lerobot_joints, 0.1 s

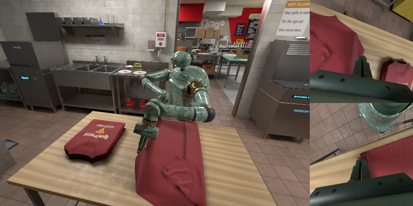R joints 101 -8 -101 105 -131 104 -151, 341 91 837, 11 -6 -99, -79 60 -12, 4. L joints 95 70 -70 81 103 -101 104, 588 539 968, 35 17 -92, 85 -46 24, 3. Torso joints 231. Base. Camera 681 1056 1467, -27 -86 -43, -96 29 2
{"right_j1.pos": 101.2, "right_j2.pos": -8.5, "right_j3.pos": -100.7, "right_j4.pos": 104.8, "right_j5.pos": -131.3, "right_j6.pos": 103.8, "right_j7.pos": -151.2, "right_grip.pos": 4, "left_j1.pos": 95.2, "left_j2.pos": 70.2, "left_j3.pos": -70.1, "left_j4.pos": 81.4, "left_j5.pos": 103.2, "left_j6.pos": -100.6, "left_j7.pos": 104.4, "left_grip.pos": 2, "t1.pos": 231.3, "forward.pos": 0.0, "left.pos": 0.0, "turn_left.pos": 0.0}

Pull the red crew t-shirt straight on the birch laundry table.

{"right_j1.pos": 101.3, "right_j2.pos": -8.8, "right_j3.pos": -100.7, "right_j4.pos": 104.8, "right_j5.pos": -131.4, "right_j6.pos": 104.0, "right_j7.pos": -151.0, "right_grip.pos": 0, "left_j1.pos": 95.2, "left_j2.pos": 70.6, "left_j3.pos": -70.0, "left_j4.pos": 81.7, "left_j5.pos": 103.2, "left_j6.pos": -100.5, "left_j7.pos": 104.4, "left_grip.pos": 5, "t1.pos": 231.4, "forward.pos": -20.8, "left.pos": 11.2, "turn_left.pos": 0.0}
